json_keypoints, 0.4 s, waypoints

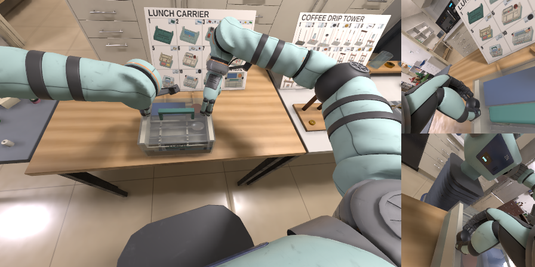R 473 -164 125, 0 1 -100, -76 65 1, 24, tips 13 20 105, 18 57 106, 4 57 106. L 518 41 126, -1 0 -100, -93 -38 1, 25, tips 13 -20 105, 18 -57 106, 4 -58 105. Base. Camera 182 -24 509, 47 -19 -86, -28 -96 6
{"right": {"points": [473.5, -164.5, 245.2, 490.3, -177.9, 125.1, 456.6, -149.3, 125.4], "thumb": [13.0, 20.5, 104.6], "index": [17.7, 57.4, 105.7], "middle": [3.6, 57.3, 105.8]}, "left": {"points": [519.3, 41.2, 246.4, 497.5, 32.3, 126.6, 539.2, 49.3, 126.2], "thumb": [12.8, -20.3, 104.7], "index": [17.7, -57.4, 105.7], "middle": [3.6, -58.4, 105.3]}, "base": [0.0, 0.0, 0.000]}

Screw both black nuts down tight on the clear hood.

{"right": {"points": [472.6, -162.8, 246.0, 482.6, -171.4, 126.0, 462.5, -154.5, 126.0], "thumb": [12.9, 23.1, 104.3], "index": [17.7, 49.3, 105.7], "middle": [3.4, 49.2, 105.9]}, "left": {"points": [518.7, 41.4, 247.9, 500.0, 34.2, 127.9, 536.3, 49.5, 127.8], "thumb": [12.9, -21.6, 104.5], "index": [17.8, -52.6, 105.5], "middle": [3.6, -52.0, 105.3]}}
